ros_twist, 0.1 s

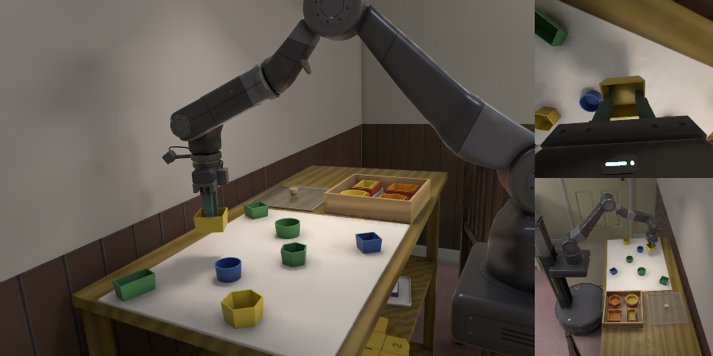R 694 97 934, 1 0 -100, 49 -87 0, 39. Base. Camera 70 786 1243, 54 -81 -24, -84 -54 -6

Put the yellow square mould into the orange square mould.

twist: {linear: {x: -0.095, y: -0.220, z: 0.010}, angular: {x: -0.03, y: -0.02, z: -0.19}}
gripper: {position: 0.041}
cmd_vel: {linear: {x: 0.000, y: 0.000}, angular: {z: 0.00}}
